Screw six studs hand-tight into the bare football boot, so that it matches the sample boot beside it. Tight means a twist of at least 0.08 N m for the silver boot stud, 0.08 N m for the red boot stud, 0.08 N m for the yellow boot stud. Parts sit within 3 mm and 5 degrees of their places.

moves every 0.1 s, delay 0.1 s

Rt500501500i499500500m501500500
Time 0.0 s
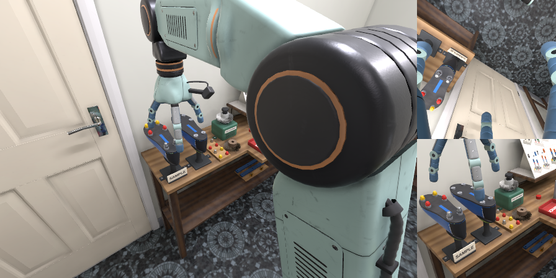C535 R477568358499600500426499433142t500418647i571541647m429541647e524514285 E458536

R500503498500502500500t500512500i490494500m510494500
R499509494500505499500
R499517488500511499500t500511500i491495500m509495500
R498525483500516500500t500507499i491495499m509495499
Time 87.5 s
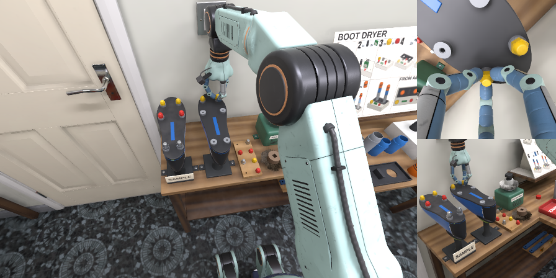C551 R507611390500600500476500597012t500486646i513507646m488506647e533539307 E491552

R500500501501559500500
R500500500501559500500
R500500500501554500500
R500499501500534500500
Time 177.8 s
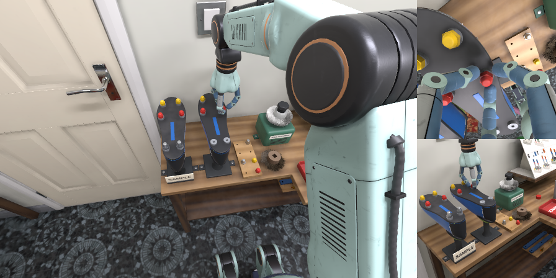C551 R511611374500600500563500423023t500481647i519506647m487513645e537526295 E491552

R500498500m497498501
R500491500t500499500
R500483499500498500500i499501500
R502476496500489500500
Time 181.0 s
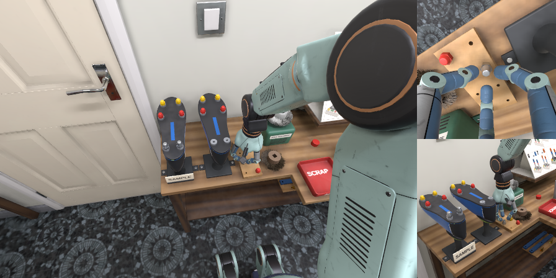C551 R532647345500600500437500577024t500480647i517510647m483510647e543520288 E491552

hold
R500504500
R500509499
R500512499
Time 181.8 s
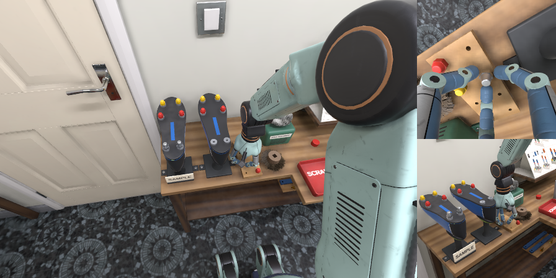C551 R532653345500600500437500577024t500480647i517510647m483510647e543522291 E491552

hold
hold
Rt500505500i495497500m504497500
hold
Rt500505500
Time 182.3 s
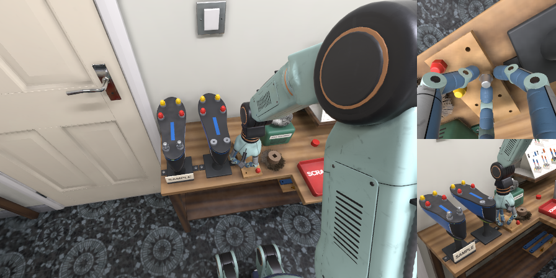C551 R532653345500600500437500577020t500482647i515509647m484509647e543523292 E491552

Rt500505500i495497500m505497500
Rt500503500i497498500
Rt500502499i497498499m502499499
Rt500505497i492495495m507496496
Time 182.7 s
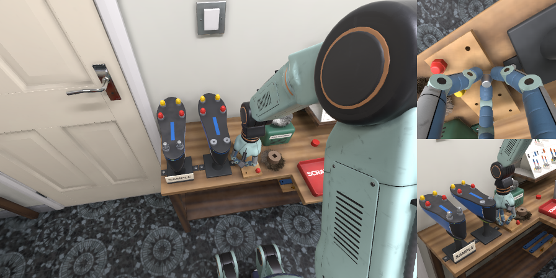C551 R532653345500600500437500577015t500485648i513508648m486508648e543522292 E491552

Rt500509495i487492492m512493493
Rt500511494i484491490m514492491
hold
R501500500t500510495m513493492
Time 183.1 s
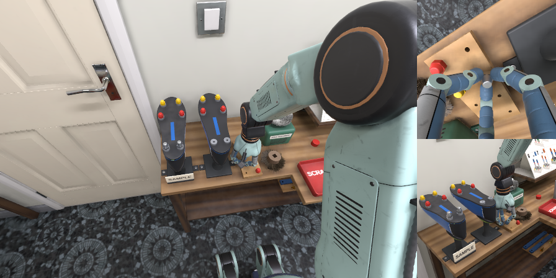C551 R532653345500600500437500577012t500487646i512507647m487507646e543522292 E491552

R501499500i485491491m513493493
R501496500t500509496
R501490500
R501481500
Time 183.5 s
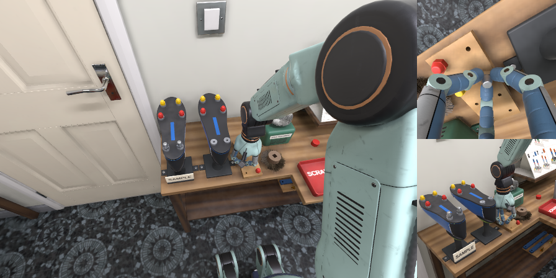C551 R532652345500600500437500577012t500487646i512507647m487507646e543522291 E491552

R500470500
R500458500
R500448500
R500443500
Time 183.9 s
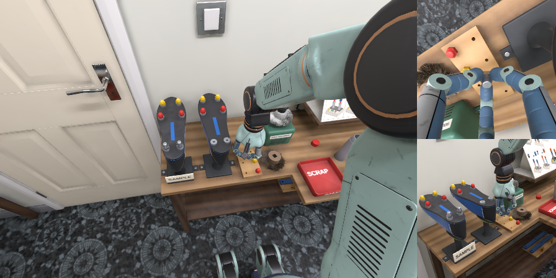C551 R533637345500600500436500577012t500487646i512507647m487507646e544517283 E491552

R500442500
R500443500
R499443500499498500500
R497450499499487500500
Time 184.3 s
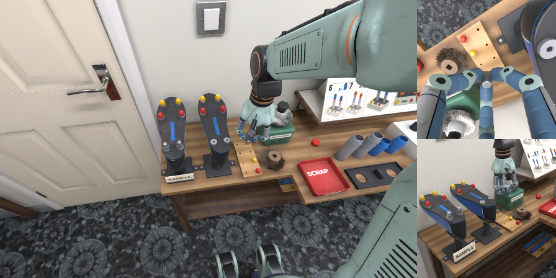C551 R532612345500600500436499577012t500487646i512507647m487507646e547510270 E491552

R493462498500471500500
R489476498500458499500
R487490498499451499500
R486498498499449500500
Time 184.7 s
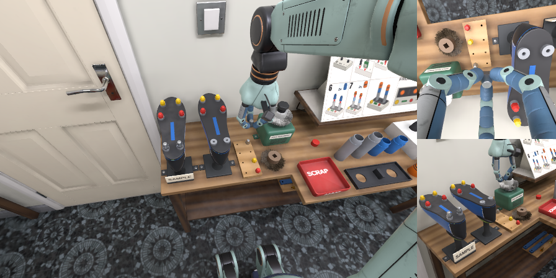C551 R529598344500600501408500539012t500487646i512507647m487507646e548508263 E491552

R486502497499447500500
R486503497499447500500
R486503497499448500500
R487502497500448501500
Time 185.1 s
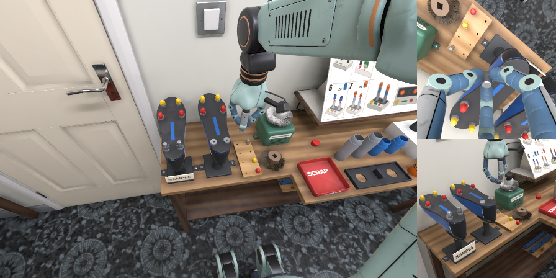C551 R523598343500600500407500463012t500487646i512507647m487507646e547508264 E491552

R487502497500448501500
R487502497500448500500
R486503497500448500500
R487506497500450500500
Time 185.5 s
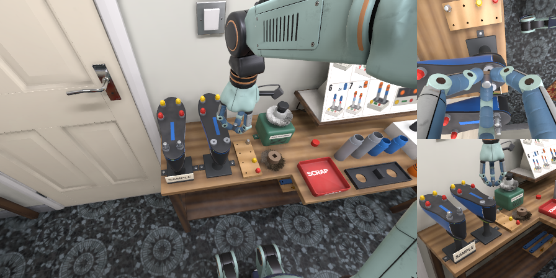C551 R517599341500600500460500409012t500487646i512507647m487507646e546508264 E491552

R489510498500455500500i485491490m512493493
R492513499500468500500
R496514499500483501500
R499510499
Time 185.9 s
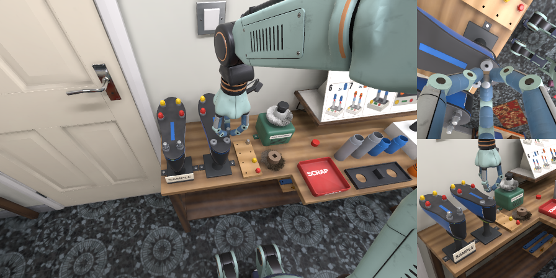C551 R513604341500600500516500401012t500486646i511507646m487507646e545509266 E491552

R500504500500500500500
hold
R500500500500500500500
hold
hold
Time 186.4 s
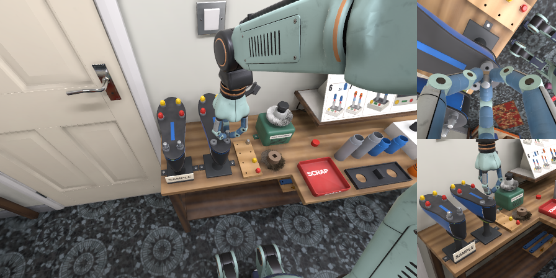C551 R513606340500600500518500402012t500486646i511507646m487507646e545509267 E491552

R500504500
R501509500
R501510500t500510495i486491492m512493494
R500508500
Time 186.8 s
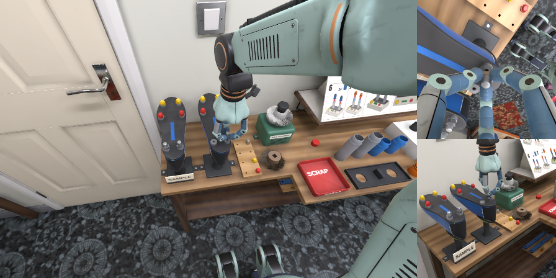C551 R513608340500600500518500402012t500486646i511507646m487507646e545510267 E491552

R500506500
R500505500500504500500
R500503500500524500500
R500502500500546500500
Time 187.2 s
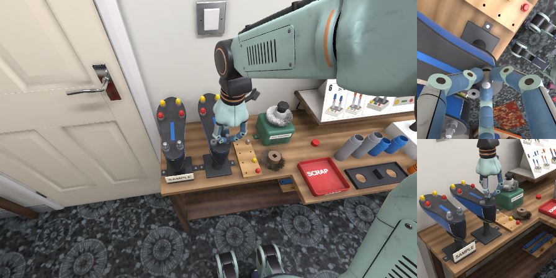C551 R513610340500600500511500401012t500487646i511507646m487507646e544510268 E491552

R500502500500556500500
R499502500500558500500
R499502500500559500500
R500502501500559500500
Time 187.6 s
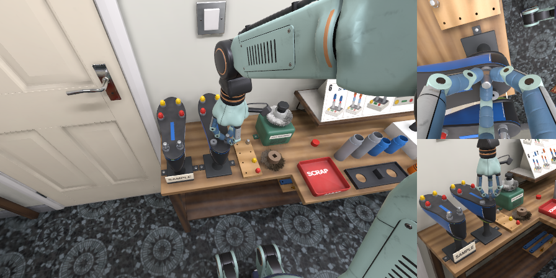C551 R513610340500600500435500424012t500486646i512506647m487507646e544510268 E491552

R500502501500559500500
R500502501501559500500
R500502501501558500500
R500502501500559500500
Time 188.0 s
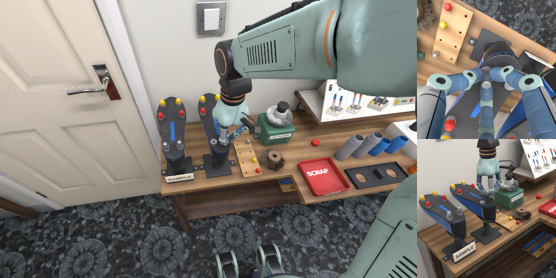C551 R513610340500600500400500501012t500487646i512506647m487507646e544510268 E491552

R500502501500559500500
R500502501500559500500
R500502501500560500500
R501502501500559500500
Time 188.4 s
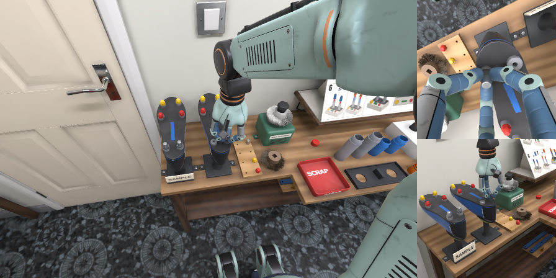C551 R513610340500600500437500577012t500486646i512506647m488507646e544510268 E491552

R501502501501559500500
R501502500501558500500
R501502500500558500500i485493491m511493494
R501502500500560500500
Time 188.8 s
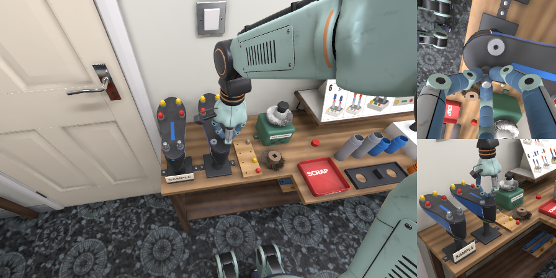C551 R513610340500600500518500598012t500486646i512506647m488507646e544510268 E491552

R501502500501560500500
R501502500501560500500
R501502500500559500500
R500502500500559500500
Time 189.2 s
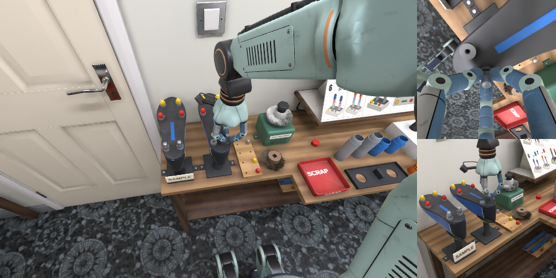C551 R513610340500600500587500549012t500486646i512506646m488507646e544510268 E491552

R500502500500560500500
R500502500501559500500
R500502500501559500500
R500502500500556500500
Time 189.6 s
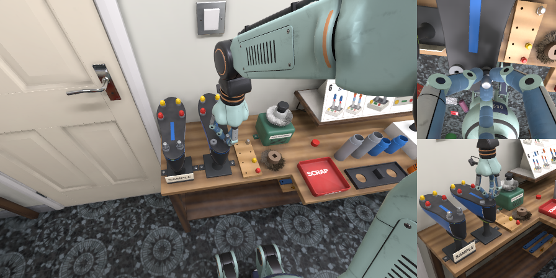C551 R513610340500600500594500465012t500486646i512506646m487507646e544510268 E491552

R500502500500535500500
hold
R500502500500502500500
hold
